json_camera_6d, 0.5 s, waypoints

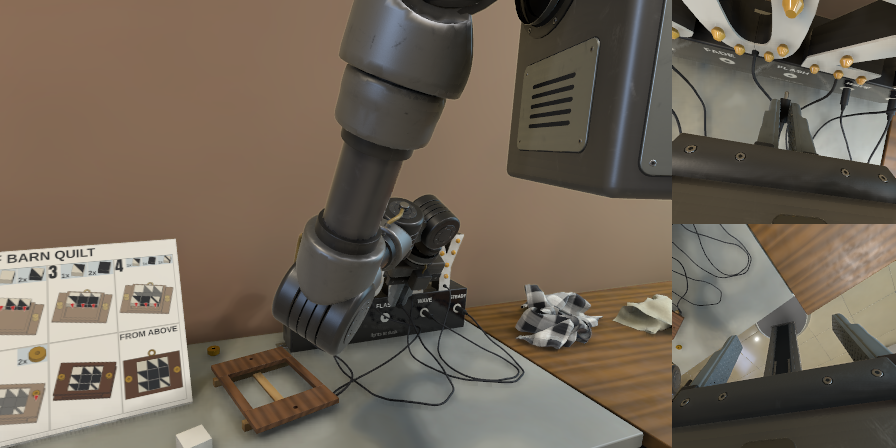R 465 -92 646, -2 98 19, 100 3 -3, 110. L 127 153 872, -20 76 62, 94 -4 34, 11. Camera 432, 2 -98 -19
{"right": {"position": [0.465, -0.092, 0.646], "rotation": [0.038, -0.187, 0.982, 0.999, 0.031, -0.033], "gripper": 0.110}, "left": {"position": [0.127, 0.153, 0.872], "rotation": [-0.283, -0.651, 0.704, 0.939, -0.038, 0.341], "gripper": 0.011}}

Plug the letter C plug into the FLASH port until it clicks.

{"right": {"position": [0.464, -0.092, 0.646], "rotation": [0.037, -0.188, 0.981, 0.999, 0.030, -0.032], "gripper": 0.110}, "left": {"position": [0.122, 0.196, 0.906], "rotation": [-0.282, -0.652, 0.704, 0.940, -0.042, 0.339], "gripper": 0.000}}
